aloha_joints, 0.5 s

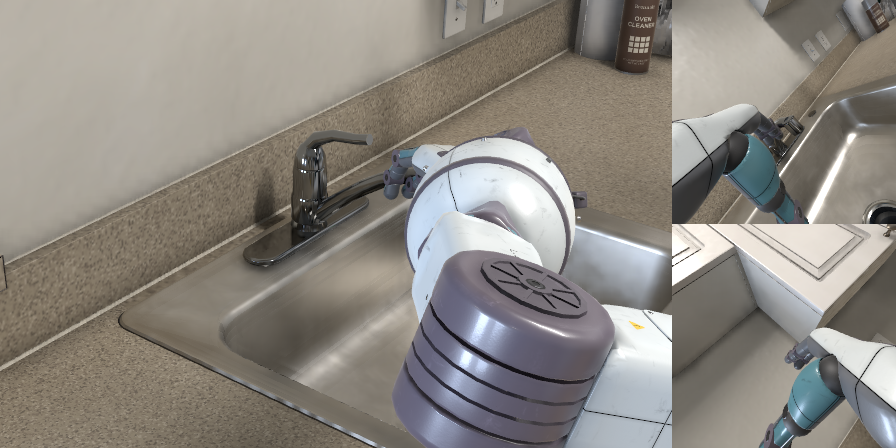R joints 29 132 18 140 -3 -64 -153, 680 -207 1323, 78 62 10, 55 -75 37, 119, tips 21 -14 152, 30 130 154, 6 130 155. L joints -23 128 65 125 49 -40 62, 739 65 1015, 39 -13 -91, -74 55 -40, 119, tips 21 14 152, 30 -130 154, 6 -130 154. Torso joints 285. Camera 127 1116 1650, 51 -73 -46, -81 -59 3
[-0.399, 2.241, 1.130, 2.184, 0.857, -0.696, 1.086, 1.00, 0.021, 0.014, 0.152, 0.030, -0.130, 0.154, 0.006, -0.130, 0.154, 0.505, 2.297, 0.314, 2.438, -0.048, -1.111, -2.675, 1.00, 0.021, -0.014, 0.152, 0.030, 0.130, 0.154, 0.006, 0.130, 0.155, 0.285]

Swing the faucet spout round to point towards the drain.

[-0.251, 2.126, 1.073, 2.211, 1.057, -0.660, 0.902, 1.00, 0.021, 0.013, 0.152, 0.030, -0.130, 0.154, 0.006, -0.130, 0.154, 0.505, 2.296, 0.313, 2.438, -0.049, -1.110, -2.675, 1.00, 0.021, -0.014, 0.152, 0.030, 0.130, 0.154, 0.006, 0.130, 0.155, 0.285]
